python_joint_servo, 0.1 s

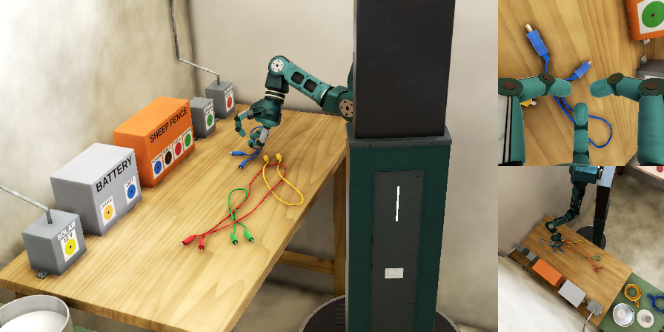R joints -52 10 98 37 -110 33, 256 390 55, 10 57 -81, 92 27 30, 25, tips 0 -21 137, 18 10 136, -18 10 137. Torso joints 711. Base. Camera -1570 235 983, 87 7 -49, 5 -100 -6
arm.servo_j([-0.906, 0.170, 1.711, 0.648, -1.927, 0.569])
arm.gripper.move(0.025)
arm.move_thumb(0.000, -0.021, 0.137)
arm.move_index(0.018, 0.010, 0.136)
arm.move_middle(-0.018, 0.010, 0.137)
torso.move(0.711)
base.move(0.000, 0.000, 0.000)

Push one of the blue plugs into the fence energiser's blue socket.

arm.servo_j([-0.918, 0.224, 1.579, 0.624, -1.909, 0.521])
arm.gripper.move(0.018)
arm.move_thumb(0.000, -0.017, 0.135)
arm.move_index(0.014, 0.008, 0.134)
arm.move_middle(-0.014, 0.007, 0.135)
